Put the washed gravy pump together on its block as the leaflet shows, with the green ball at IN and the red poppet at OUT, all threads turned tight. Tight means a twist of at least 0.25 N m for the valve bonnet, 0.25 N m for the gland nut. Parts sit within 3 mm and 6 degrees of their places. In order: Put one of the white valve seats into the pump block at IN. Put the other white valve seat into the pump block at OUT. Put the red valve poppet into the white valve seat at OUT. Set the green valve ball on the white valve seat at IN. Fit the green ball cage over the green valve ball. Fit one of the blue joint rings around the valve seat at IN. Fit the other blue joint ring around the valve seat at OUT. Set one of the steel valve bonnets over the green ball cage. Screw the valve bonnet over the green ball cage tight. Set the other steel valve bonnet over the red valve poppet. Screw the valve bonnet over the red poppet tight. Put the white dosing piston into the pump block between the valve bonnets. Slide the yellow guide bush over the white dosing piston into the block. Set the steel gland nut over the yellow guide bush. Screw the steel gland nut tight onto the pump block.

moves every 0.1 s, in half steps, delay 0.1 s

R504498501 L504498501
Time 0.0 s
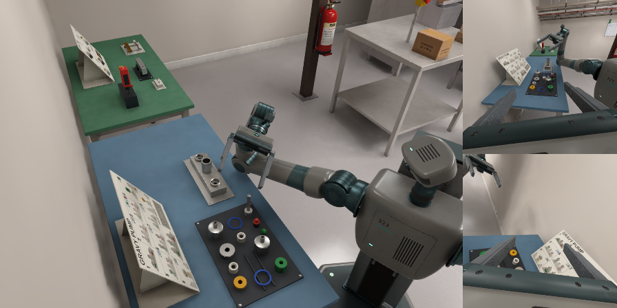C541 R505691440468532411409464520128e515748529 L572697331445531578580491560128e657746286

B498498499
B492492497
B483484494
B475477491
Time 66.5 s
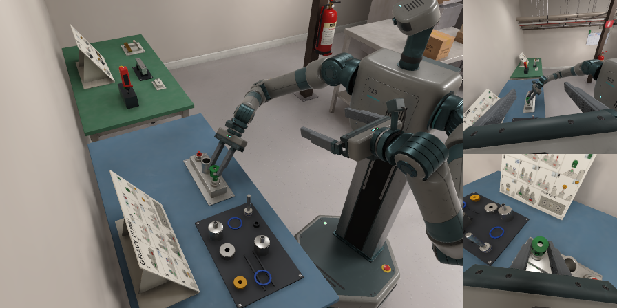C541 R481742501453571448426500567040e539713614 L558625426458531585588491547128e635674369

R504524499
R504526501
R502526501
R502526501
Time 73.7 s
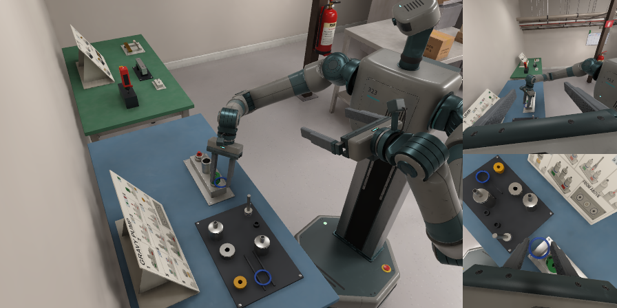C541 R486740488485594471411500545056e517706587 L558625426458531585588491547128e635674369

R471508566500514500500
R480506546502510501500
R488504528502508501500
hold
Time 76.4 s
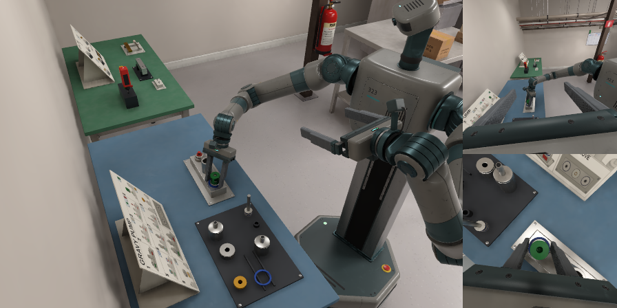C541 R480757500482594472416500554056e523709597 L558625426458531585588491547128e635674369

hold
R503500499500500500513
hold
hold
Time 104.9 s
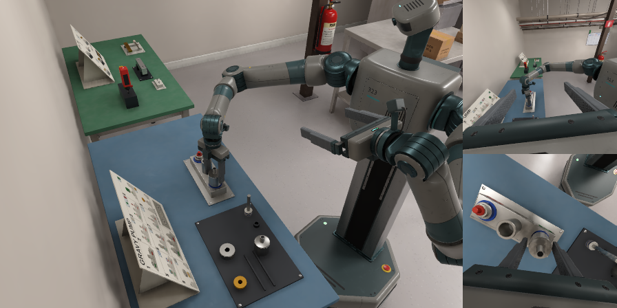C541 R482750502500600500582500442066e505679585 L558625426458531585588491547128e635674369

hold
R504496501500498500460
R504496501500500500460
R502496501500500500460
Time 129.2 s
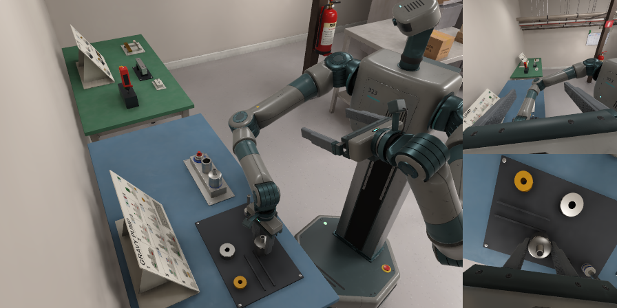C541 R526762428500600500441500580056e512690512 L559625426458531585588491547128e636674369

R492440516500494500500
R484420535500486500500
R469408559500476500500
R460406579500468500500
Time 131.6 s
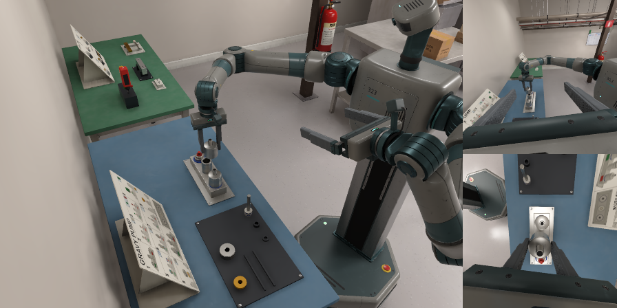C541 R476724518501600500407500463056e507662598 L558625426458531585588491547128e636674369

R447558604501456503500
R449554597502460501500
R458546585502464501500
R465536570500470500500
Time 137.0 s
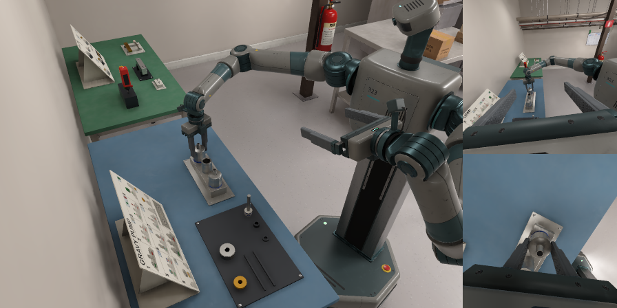C541 R463750542500600500585500553056e513667609 L558625426458531585588491547128e635674369

R504500501500640500500
R504500501499632502500
R504500501499596502500
hold
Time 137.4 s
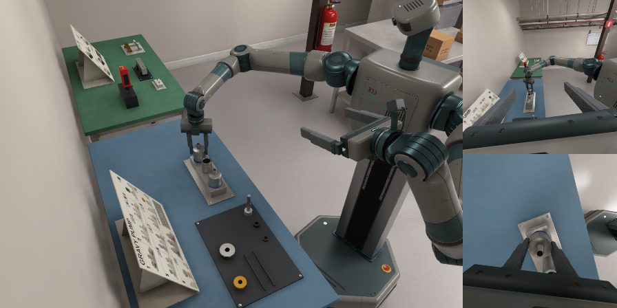C541 R463750542500600500598500480056e514667609 L558625426458531585588491547128e635674369

hold
hold
hold
hold
R504502501500500500510
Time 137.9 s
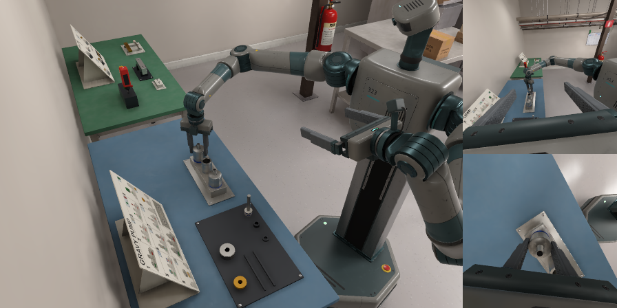C541 R463750542500600500596500473056e514668609 L558625426458531585588491547128e635674369

hold
hold
hold
R504496501499474502500
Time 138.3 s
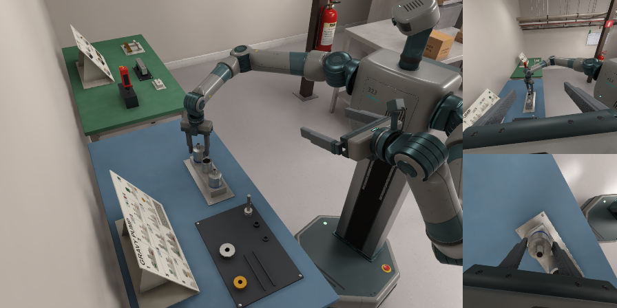C541 R463750542500600500596500472066e514668609 L558625426458531585588491547128e635674369

R504496501499432502500
R502496501500392500500e496492494
R503496499500370500500
R503496499500362500500
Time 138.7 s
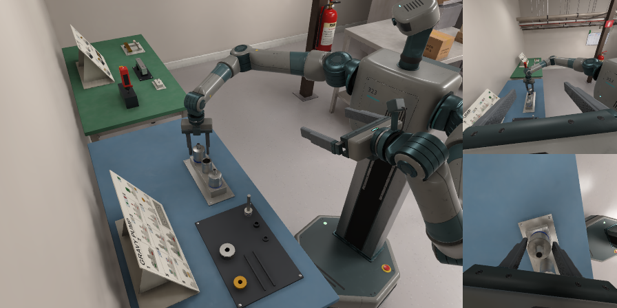C541 R463750542500600500597500523066e514667609 L558625426458531585588491547128e636674369

R503498499500362500500
R502496501499362502500
R502496501499362502500
R502496501499360502500
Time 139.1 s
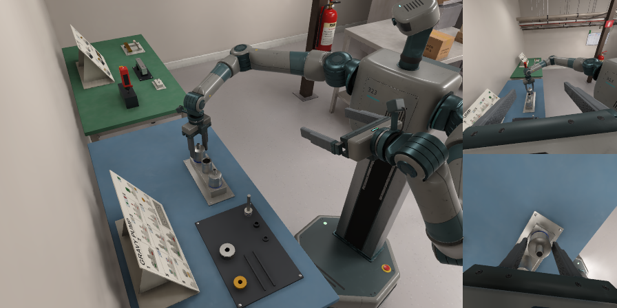C541 R463750542500600500550500587066e514666609 L558625426458531585588491547128e636674369

R504498499500360500500
R504498499502360501500
R503498499502362501500
R503496499500362500500
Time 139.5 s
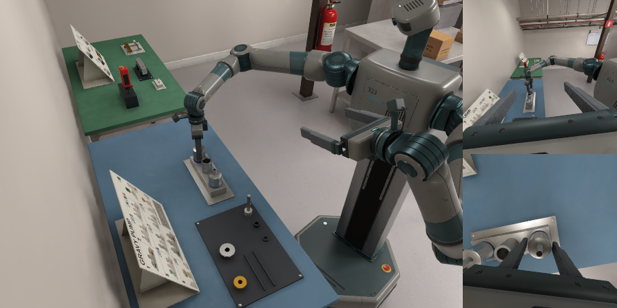C541 R463750542500600500470500595066e514667609 L558625426458531585588491547128e636674369

R503496499500362500500e494496492
R502496501500360500500
R502496501500360500500
R503496499500360500500
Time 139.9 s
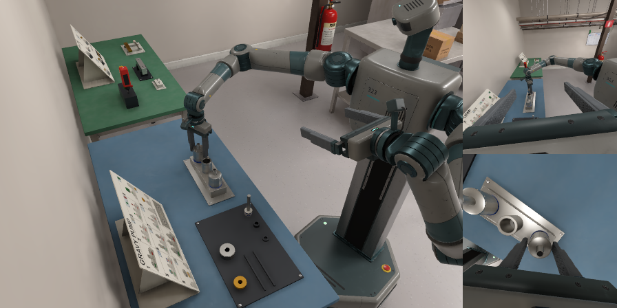C541 R463750542500600500409500543066e513666609 L558625426458531585588491547128e636674369

R504496499500362500500
R504496499500362500500
R502496501500362500500
R502496501500360500500
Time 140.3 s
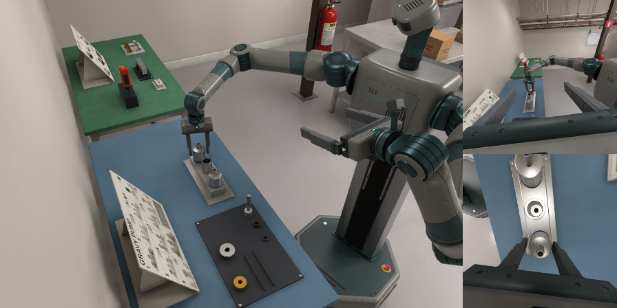C541 R463750542500600500404500473066e513666609 L558625426458531585588491547128e636674369

R502498501500360500500e496494494
R503498499500360500500
R503496499500362500500
R503496499500362500500
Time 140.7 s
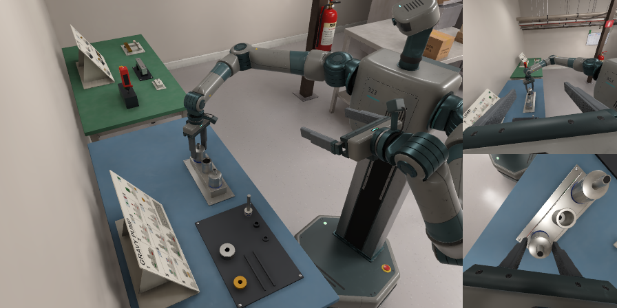C541 R463750542500600500455500411066e513665609 L558625426458531585588491547128e636674369

R504496501500362500500
R504498501500360500500
R504498501502360501500
R503498499501386503500
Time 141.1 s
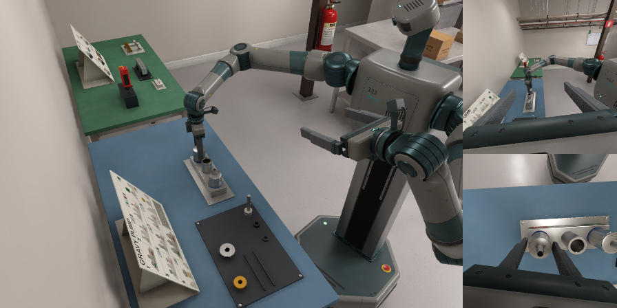C541 R463750542500600500544500410066e513665609 L558625426458531585588491547128e635674369

R503496499499430502500
R503496499500470500500
hold
R503496499500498500460
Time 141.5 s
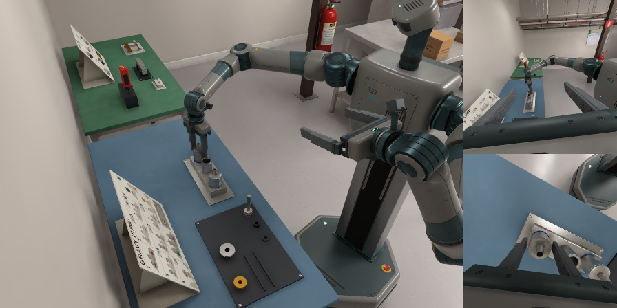C541 R463750542500600500569500428066e513665609 L558625426458531585588491547128e635674369

R502498501500500500460
R502498501500500500460
R502498501500500500490
R502498501500526500490
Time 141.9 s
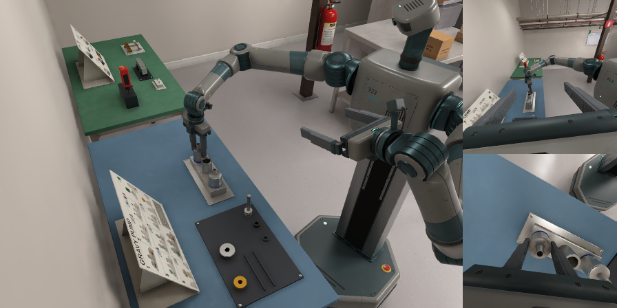C541 R463750542500600500570500428055e513665609 L558625426458531585588491547128e635674369

R503498499500568500490
R503498499500608500500
R502498501500630500500e499498497
R502498501500638500500
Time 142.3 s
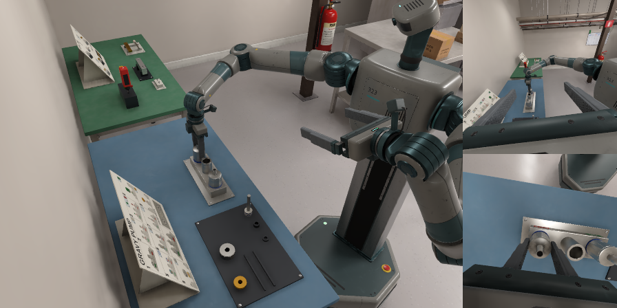C541 R463750542500600500525500403055e513666609 L558625426458531585588491547128e635674369

R502498501500638500500
R502498501500640500500
R502498501500640500500
R502498501500640500500
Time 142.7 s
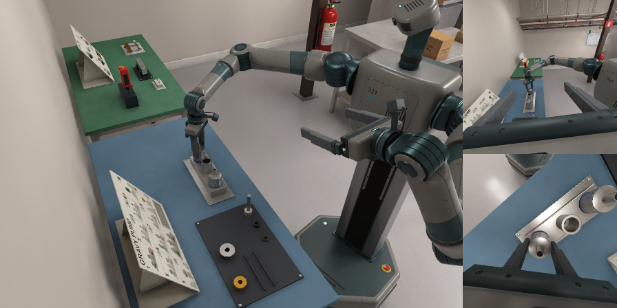C541 R463750542500600500446500416055e513666609 L558625426458531585588491547128e635674369

R504498501500638500500
R504498501500638500500e499500497
R504498501500638500500
R504498501500640500500
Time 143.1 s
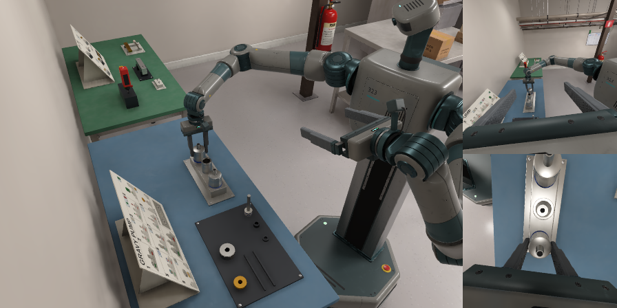C541 R463750542500600500402500482055e513666609 L558625426458531585588491547128e635674369

R504498501500640500500
R504498501500640500500
R504498501500640500500
R504498501500640500500
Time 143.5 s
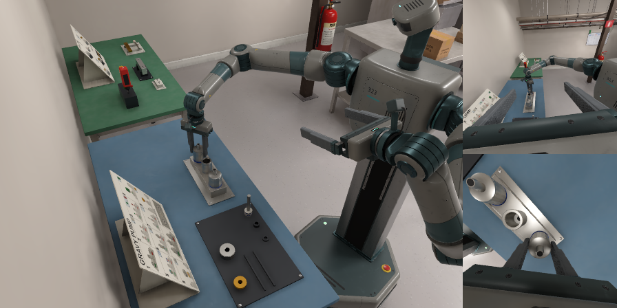C541 R463750542500600500420500560055e513667609 L558625426458531585588491547128e636674369

R504498501500638500500e499498497
R504498501500638500500
R504498501500638500500
R504498501500640500500
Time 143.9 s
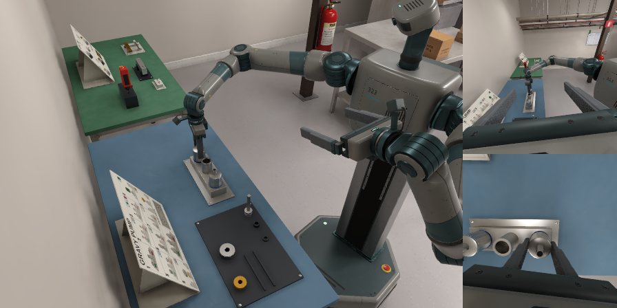C541 R463750542500600500489500599055e513666609 L558625426458531585588491547128e636674369

R504498501500640500500
R504498501500640500500
R504498499500640500500
R504498499500640500500
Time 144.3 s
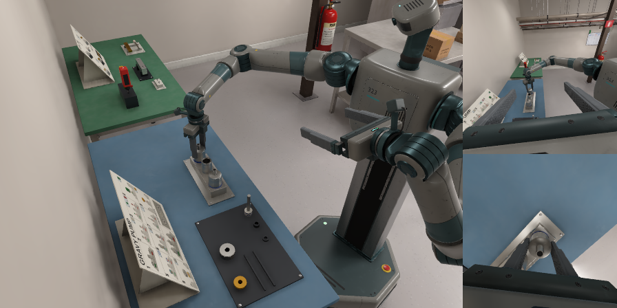C541 R463750542500600500558500582055e513667609 L558625426458531585588491547128e636674369

R504498499500638500500e499500497
R504498499500638500500
R504498499500638500500
R504498499500616500500
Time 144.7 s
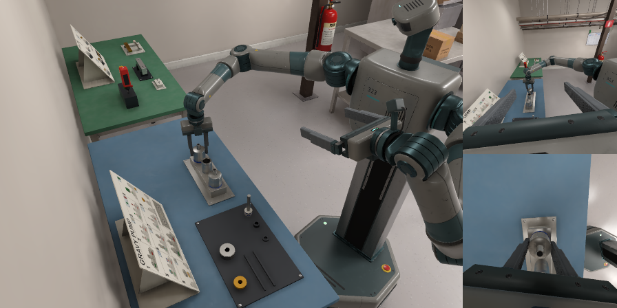C541 R463750542500600500600500503055e514667609 L558625426458531585588491547128e635674369

R504498499500572500500
hold
hold
hold
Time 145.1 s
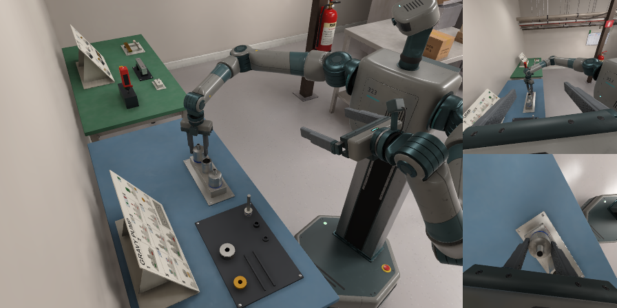C541 R463750542500600500596500472055e514667609 L558625426458531585588491547128e635674369

hold
R504498501500500500511
hold
R502496501
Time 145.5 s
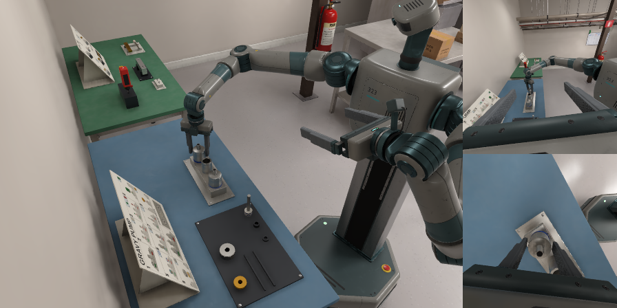C541 R463750542500600500596500472066e514668609 L558625426458531585588491547128e636674369

hold
R503496499499492502500
R503498499499454502500
R503498499500410500500
R502498501500378500500
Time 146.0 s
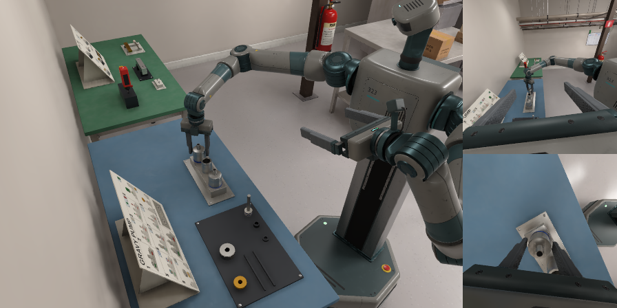C541 R463750542500600500600500494066e514667609 L558625426458531585588491547128e635674369

R503496499500366500500e494496492
R504496501500362500500
R502496501499362502500
R502496501499360502500
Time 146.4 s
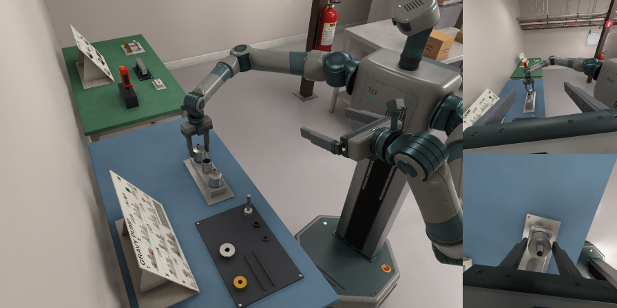C541 R463750542500600500574500568066e513667609 L558625426458531585588491547128e636674369

R503498499499360502500
R503498499502360501500
R503498499502362501500
R503498499500362500500
